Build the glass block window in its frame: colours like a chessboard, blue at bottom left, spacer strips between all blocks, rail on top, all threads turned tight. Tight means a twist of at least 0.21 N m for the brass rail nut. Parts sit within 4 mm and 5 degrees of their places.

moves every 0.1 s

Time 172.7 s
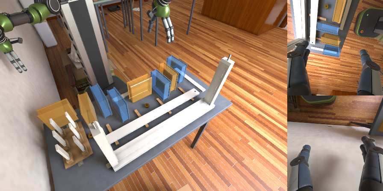C548 R322617419500600500566500425126t500425646i512574647m488574647e361564488 L518586427500600501434499575126t500575645i512426647m488426647e490493482

R500499501t500501500i500499500m500499500 L499499503t500499500i500501500m500501500
R503498500500498500500t500509500i500491500m500491500 L500500504500502500500t500491500i500509500m500509500
R507497499499495500500t500512500i500488500m500488500 L503502505499505500500t500488500i500512500m500512500
R515494497499490500500t500511499i500489499m500489499 L506505507499510500500t500489500i500511500m500511500
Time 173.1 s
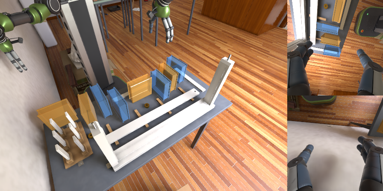C548 R323617418500600500569500427111t500435646i512563647m488563647e361564488 L518587428500600500436500577112t500565646i512436647m488436647e490494482

R523491495498485499500t500510499i500490499m500490499 L510508510498515500500t500489500i500511500m500511500
R530489493498480499500t500511500i500489500m500489500 L513511512498520500500t500489500i500511500m500511500
R534488492498477499500t500502500i500499500m500499500 L516512514498523500500t500489500i500510500m500510500
R536487490498476499500t500511501i500492501m500492501 L516513514499525500500e498528511
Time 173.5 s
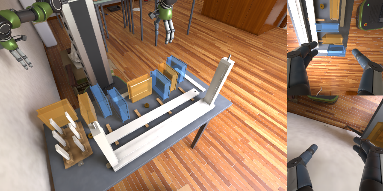C548 R333614416501600498583498444093t500444646i512555647m488555647e361564492 L523591431499600498455501589087t500552646i512449647m488449647e490498483

R536486490498475499500t500504500i500496500m500496500 L517512514499525500500t500498500i500502500m500502500e498531512
R537486490498475499500t500504500 L516513514499525500500t500493500i500506500m500506500e499525510
R538485490498475499500t500506500i500496500m500496500 L516512514499525500500t500483499i500514500m500514500e500520509
R539485490498475499500t500517499i500488500m500488500 L516512514499525500500t500496500i500503500m500503500e498525512
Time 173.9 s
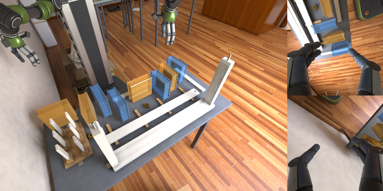C548 R345609413502600497595497469078t500453646i512548647m488548647e361564495 L528595435498600497482502598066t500541646i512458647m488458647e490506486

R540484490498475499500t500505500i500496500m500496500 L516511515499525500500t500506500i500496500m500496500e495534516
R540484489498475499500t500494500i500503500m500503500 L514511517499525500500t500510500e493541521
R540484489497476499500 L513509518499525499500
R540484489498476499500 L511507520498525499500
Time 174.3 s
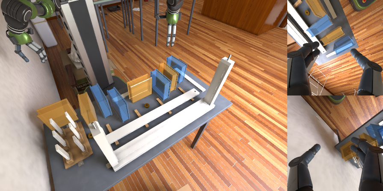C548 R358604409504600495600496497079t500452646i512548647m488548647e359564495 L533599439497600497510503599081t500549646i512452647m488452647e487519493

R540484489498475499500 L509504523498525498500
R540484489498475499500 L507500528498524498500
R540484489497475498500 L504496532498524497500
R540484489497475498500 L500492537498524496500
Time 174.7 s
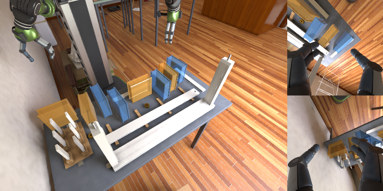C548 R372599405506600494597495525081t500450646i512549647m488549647e358564493 L535599448498600495537505593081t500550646i512452647m488452647e482535504

R540484490497475499500 L497488540498525496500
R540484490497476499500 L495485543497525496500
R540483490497476499500 L494484545497525496500
R540483489497476499500 L494483546498524496500
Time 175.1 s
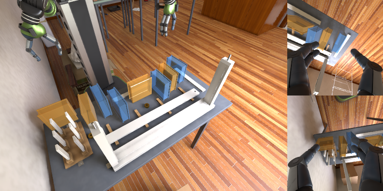C548 R385594402509599494586496551081t500450646i512549647m488549647e359564490 L534595461501600492562506579081t500550646i512452647m488452647e473549519

R541483489497475499500 L493482546498524496500
R541484489497475499500 L493482546498524495500
R541484489496475498500 L493482547497525495500
R540484489496476498500 L492482547497524495500
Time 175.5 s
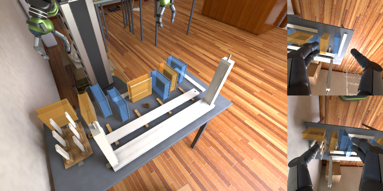C548 R399589399512599493568497573081t500450646i512549647m488549647e362564485 L531589476503599489581504559081t500550646i512452647m488452647e464558534

R539484490496476498500 L492482547497524496500
R536485490497477499500 L492483543498522496500
R533486491497480499500 L494485539498520496500
R527490493497484499500 L495489531498516496500
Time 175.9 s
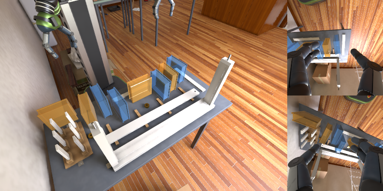C548 R411584396514599493548499588081t500450646i512549647m488549647e365564480 L529584489504599485593501537081t500550646i512452647m488452647e455562547

R520493495498488499500 L496493523498512497500
R512496497499492499500 L497496515499508499500
R506497499 L498496508
R501497500
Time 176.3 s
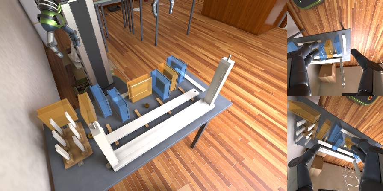C548 R415583395516599493540500592081t500450646i512549647m488549647e367563478 L528582494504598483596500528081t500550646i512452647m488452647e451563552

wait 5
L499499501
R499499502
L499499502
hold
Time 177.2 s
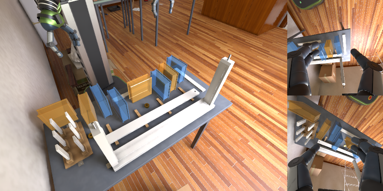C548 R415583395516598493540500592081t500450646i512549647m488549647e367563478 L528582494504599483596501528081t500550646i512452647m488452647e451563552

R499499501
L499499501
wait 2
B502500500
B507499498
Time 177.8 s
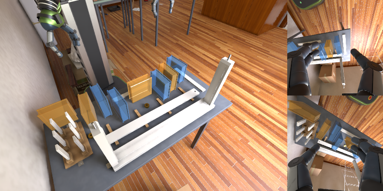C548 R415582394516598493540500592081t500450646i512549647m488549647e367563478 L528582494504599483596501528081t500550646i512452647m488452647e451563552

B515498496
B523496494
B530495493
B536495492
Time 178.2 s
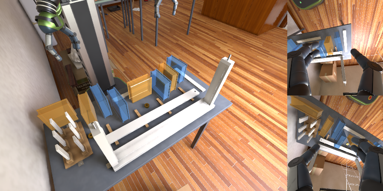C548 R418582385516598493542500591081t500450646i512549647m488549647e371563470 L533582482504598483596501526081t500550646i512452647m488452647e457563543

B542494490
B546493489
B550492488
B553492487
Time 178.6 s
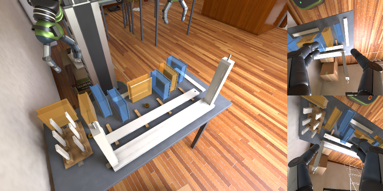C548 R425582366516598492545500589081t500450646i512549647m488549647e380563454 L542582459503599483597501523081t500550646i512452647m488452647e468563524

B556491486
B557491486
B558491486
B557491486
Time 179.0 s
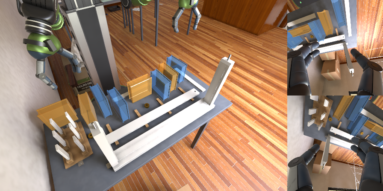C548 R431583343515598492549500587081t500450646i512549647m488549647e389563433 L552582431503599483598501519081t500550646i512452647m488452647e480563500

B555492487
B553492487
B549493488
B545493489
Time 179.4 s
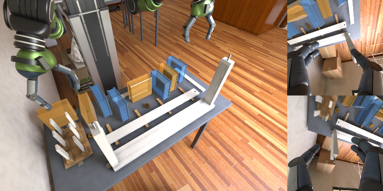C548 R435583322515598491552500585081t500450646i512549647m488549647e398563414 L560582406502599483599501515081t500550646i512452647m488452647e491563476

B539494491
B534495492
B527496493
B520497495
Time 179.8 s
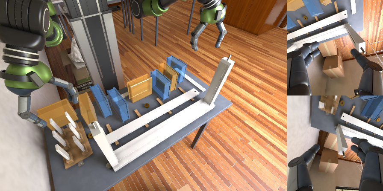C548 R438583309515599491554500584081t500450646i512549647m488549647e403563401 L565582390502599483599501513081t500550646i512452647m488452647e498563461

B513498497
hold
hold
hold
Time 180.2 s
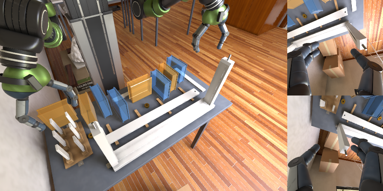C548 R438582308515598491554500584081t500450646i512549647m488549647e404563398 L565582388502599483599501513081t500550646i512452647m488452647e499563458

hold
hold
hold
hold
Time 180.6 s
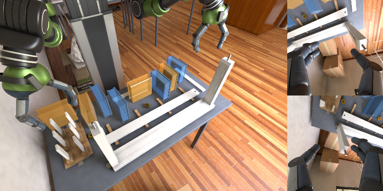C548 R438583307515598491554500584081t500450646i512549647m488549647e404563398 L565582388502599483599501513081t500550646i512452647m488452647e499563457

hold
hold
hold
L492504504500503500500
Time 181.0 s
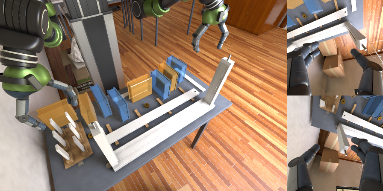C548 R438582308515598491554500584081t500450646i512549647m488549647e404563398 L565582388502599483599501512081t500550646i512452647m488452647e499563457

L483510505501507500500
L470519509502512500500
L458526513502517500500
L449532516502520500500
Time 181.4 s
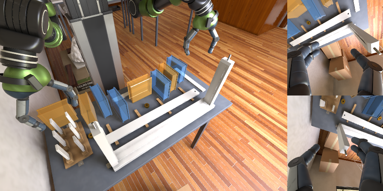C548 R438583307515598491554500584081t500450646i512549647m488549647e404563398 L555589390499599485600500499081t500550646i512452647m488452647e494564464

L444535519502522500500
L441536519502523500500
L441537519501524500500
L441538519501524500500
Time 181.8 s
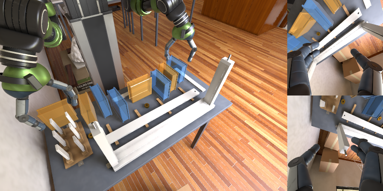C548 R438582308515598491554500584081t500450646i512549647m488549647e404563398 L536601395496599488596500473081t500550646i512452647m488452647e485562481

L442538519501524501500
L441538520501524501500
L441537520500524501500
L441538520500525501500
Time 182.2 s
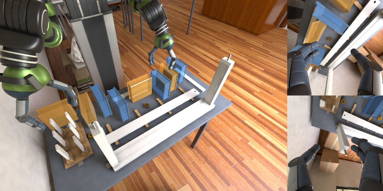C548 R438583308515598491554500584081t500450646i512549647m488549647e404563398 L517613401493599491585501448081t500550646i512452647m488452647e483558497

L442538520500525502500
L444539520500525502500
L447539519499524502500
L454537516499522502500
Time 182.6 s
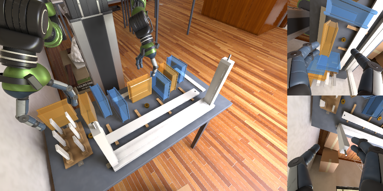C548 R438583308515598491554500584081t500450646i512549647m488549647e404563398 L499626406490599493568502426081t500550646i512452647m488452647e491555507

L463534513499519502500
L473527509500515502500
L482519506500511502500
L490512504
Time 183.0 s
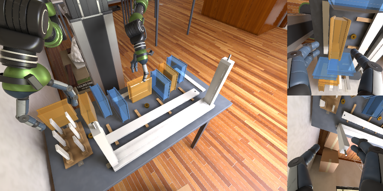C548 R438583308515598491554500584081t500450646i512549647m488549647e404563398 L490634409487599495554503416081t500550646i512452647m488452647e497554509

L495507502
hold
hold
L500500501
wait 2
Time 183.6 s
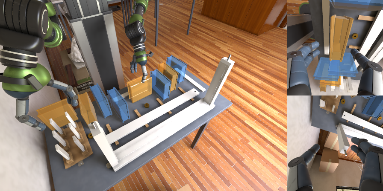C548 R438583308515598491554500584081t500450646i512549647m488549647e404563398 L489636409486599495553503415081t500550646i512452647m488452647e498554508

hold
L501512498
L503523495500501499500
L504530495
L503529496
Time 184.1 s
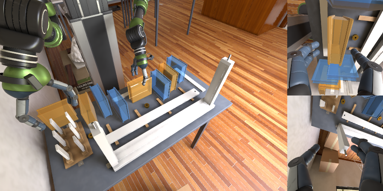C548 R438583308515598491554500584081t500450646i512549647m488549647e404563398 L490641408487599495553503415081t500550646i512452647m488452647e496555506

L501521498
L500511500
hold
hold
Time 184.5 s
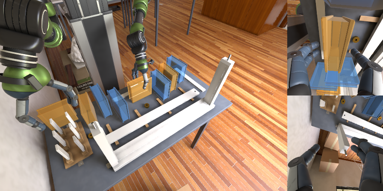C548 R438583307515598491554500584081t500450646i512549647m488549647e404563398 L491647407487599495553503415081t500550646i512452647m488452647e496556504

hold
L499501501t500496500i500503500m500503500
L499502501499499500500t500488500i500511500m500511500
Li500511500m500511500
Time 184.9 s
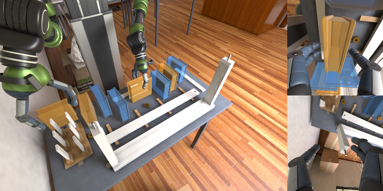C548 R438583308515598491554500584081t500450646i512549647m488549647e404563398 L491647407487599495553502415068t500543646i512458647m488458647e496556504

Lt500488500i500512500m500512500
Lt500488500i500512500m500512500
Lt500496499i500503499m500503499
Lt500486497i500511498m500511498
Lt500476492i500518495m500518495
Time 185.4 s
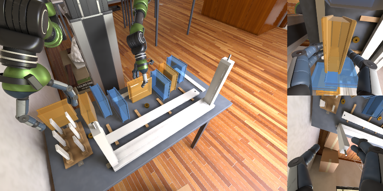C548 R438583308515598491554500584081t500450646i512549647m488549647e404563398 L491647407487599494553502415046t500531645i512469646m488469646e496556504

L500495499t500470489i500523494m500523494
L500486498t500472490
L502476487t500473491
L505466471499498500500t500475491i500522494m500522494
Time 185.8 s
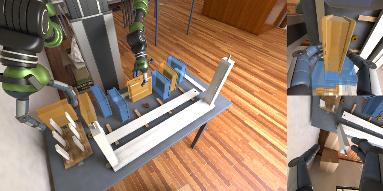C548 R438582308515598491554500584081t500450646i512549647m488549647e404563398 L491644405487599495553502415044t500530645i512469646m488469646e496556504

L510461455t500476492i500521494m500521494
L515466443500497499500t500477493i500520495m500520495
L518474435500497498500
L519483431t500478493i500519495m500519495
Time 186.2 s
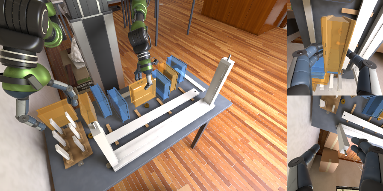C548 R438583307515598491554500584081t500450646i512549647m488549647e404563398 L496635387488599494556502417044t500530645i512469646m488469647e492560492

L515487429500498498500
L508489429
L498490429
L488491430499500500500
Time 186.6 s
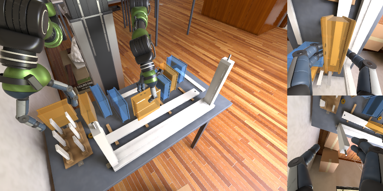C548 R438583307515598491554500584081t500450646i512549647m488549647e404563398 L500633364489599495557502418044t500530645i512469646m488469646e492564469

L479492431499501501500
L474492432499502501500t500479493i500518495m500518495
L471493432499502501500
L470495433499502501500
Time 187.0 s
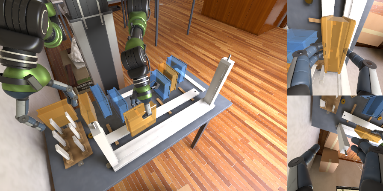C548 R438583307515598491554500584081t500450646i512549647m488549647e404563398 L492632340488599494556502417044t500530645i512469646m488469646e492562447

L471498438500502501500
L475502446500502501500
L479504457500502501500
L485503469
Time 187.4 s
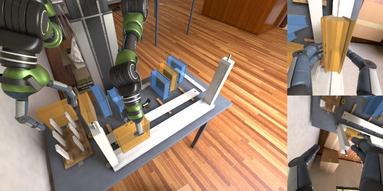C548 R438583307515598491554500584081t500450646i512549647m488549647e404563398 L484635322487599495554503416044t500530645i512469646m488469646e489554425

L491502481
L495500491499501500500
L498499498
hold
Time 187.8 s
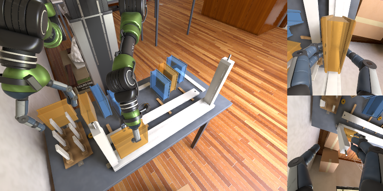C548 R438583307515598491554500584081t500450646i512549647m488549647e404563398 L483636319487599495553503415044t500530645i512469646m488469646e488550418

hold
hold
L499498499
L496500497499499501500
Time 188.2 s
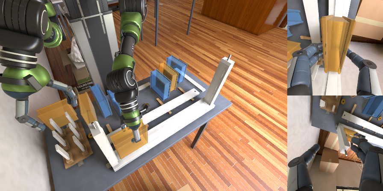C548 R438583307515598491554500584081t500450646i512549647m488549647e404563398 L483636318487599495553502415044t500530645i512469646m488469646e488550418

L493502495
L491503495
L492504496
L495506499
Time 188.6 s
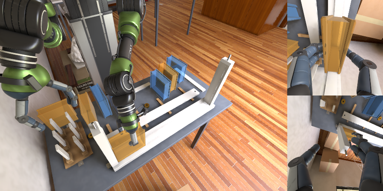C548 R438583307515598491554500584081t500450646i512549647m488549647e404563398 L480639316486599494553502416044t500530645i512469646m488469646e487548414

L498507501
L499506502
hold
hold
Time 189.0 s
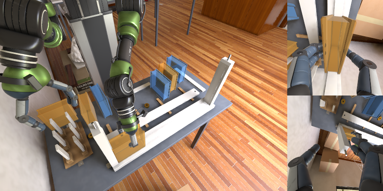C548 R438583307515598491554500584081t500450646i512549647m488549647e404563398 L480641316486599494553502415044t500530645i512469646m488469646e486546411

hold
hold
L499502501t500484496i500514497m500514497
L499503502t500494499i500505499m500505499
L499502502t500501500i500499500m500499500
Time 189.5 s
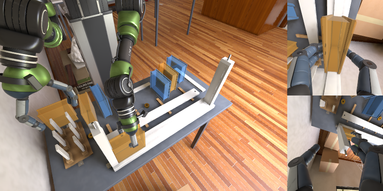C548 R438583308515598491554500584081t500450646i512549647m488549647e404563398 L480641316486599494553502415045t500531645i512469646m488469646e486545410

L499499502t500502500i500498500m500498500
L500490502t500503500i500497500m500497500
L502478503500499500500t500504500i500496500m500496500
L505465509500495500500t500512500i500489500m500489500
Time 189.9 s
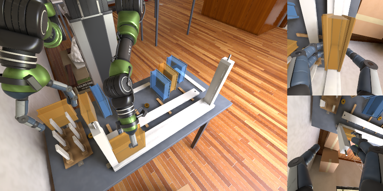C548 R438583307515598491554500584081t500450646i512549647m488549647e404563398 L479639316486599494554502416052t500534645i512466646m488465646e486547412

L509458518500490500500t500516500i500486500m500486500
L514461533500484500500i500488500
L518469548501479500500t500507500
L521480561502476501500m500497500
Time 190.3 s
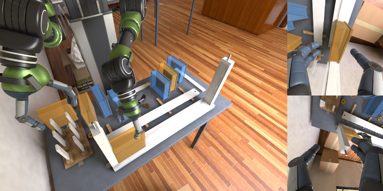C548 R438583307515598491554500584081t500450646i512549647m488549647e404563398 L483627324487599491566502425080t500549645i512452647m488452647e488555426

L522488568502475501500
L522494572502475501500
L522497573503475501500
L522498574503475501500
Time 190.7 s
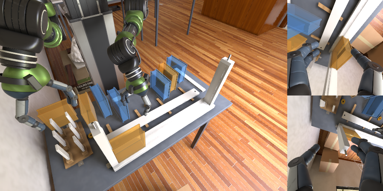C548 R438583307515598491554500584081t500450646i512549647m488549647e404563398 L489623346489599490584504445082t500550645i512451646m488451647e490562447

L522499574503475502500
L521499574502475502500
L521499574502475501500
L521499574502475501500
